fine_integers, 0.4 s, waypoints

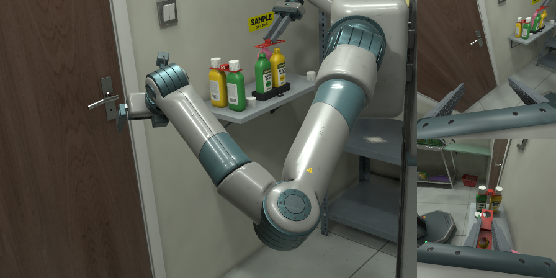R 405 -662 224, 46 61 -65, 80 -60 0, 29. L 542 310 240, 48 -66 -58, -84 -52 -11, 128. Base. Camera 54 1425 682, 27 -88 -38, -96 -26 -9
40491,-66235,22419,-22830,-11387,-10595,2871,54238,30968,24049,21598,-12827,11971,12800,0,0,0

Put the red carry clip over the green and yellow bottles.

40531,-64665,20964,-21681,-12621,-10138,42,54208,30978,24054,21584,-12825,11989,12800,-5,6,-2
